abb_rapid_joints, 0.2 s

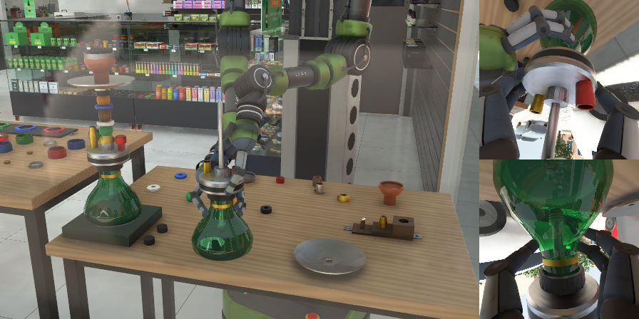R joints -33 15 37 -115 -30 21, 587 84 801, 60 65 -47, -74 68 0, 62, tips 0 -39 145, 12 45 146, -12 34 146. L joints -16 5 84 -30 -58 -92, 589 89 880, 30 -32 -90, 60 79 -8, 95, tips 0 56 145, 12 -55 147, -12 -56 147. Torso joints 757. Base. Camera 1451 727 1277, -79 -54 -31, -56 83 0
T_ROB_R: MoveAbsJ [-33.0,15.0,37.3,-115.3,-30.2,21.1], vmax, fine, tool0;
T_ROB_R: g_MoveTo 61.5;
T_ROB_R: Set_thumb [0.0,-39.3,144.5];
T_ROB_R: Set_index [11.5,44.9,146.4];
T_ROB_R: Set_middle [-11.5,33.8,146.5];
T_ROB_L: MoveAbsJ [-16.3,5.4,84.1,-30.0,-58.4,-91.9], vmax, fine, tool0;
T_ROB_L: g_MoveTo 94.8;
T_ROB_L: Set_thumb [0.0,56.4,145.2];
T_ROB_L: Set_index [11.5,-55.2,146.9];
T_ROB_L: Set_middle [-11.5,-55.9,146.6];
Set_torso [756.9];
Set_base [0.0,0.0,0.0];

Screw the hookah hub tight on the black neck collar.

T_ROB_R: MoveAbsJ [-33.2,15.0,37.1,-115.6,-30.5,21.4], vmax, fine, tool0;
T_ROB_R: g_MoveTo 46.9;
T_ROB_R: Set_thumb [0.0,-6.3,134.9];
T_ROB_R: Set_index [11.5,17.7,142.4];
T_ROB_R: Set_middle [-11.5,7.3,139.4];
T_ROB_L: MoveAbsJ [-9.0,6.5,82.7,-4.5,-46.9,-133.7], vmax, fine, tool0;
T_ROB_L: g_MoveTo 80.3;
T_ROB_L: Set_thumb [0.0,36.4,145.5];
T_ROB_L: Set_index [11.5,-39.7,147.8];
T_ROB_L: Set_middle [-11.5,-39.4,147.5];
Set_base [0.0,0.1,0.0];
